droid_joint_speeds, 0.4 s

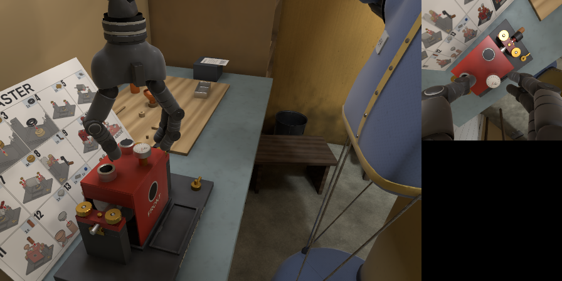R joints 119 -4 -104 98 -68 26 -27, 613 271 1005, -1 3 -100, -76 -65 -1, 65, tips 0 -44 176, 15 43 178, -15 43 178. Torso joints 606. Camera 420 673 1293, 13 -83 -55, -98 -18 3

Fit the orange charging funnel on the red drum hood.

[0.08, 0.12, 0.05, 0.04, -0.07, 0.08, 0.00, 0.57, 0.000, 0.000, 0.000, 0.000, 0.000, 0.000, 0.000, 0.000, 0.000, -0.001]
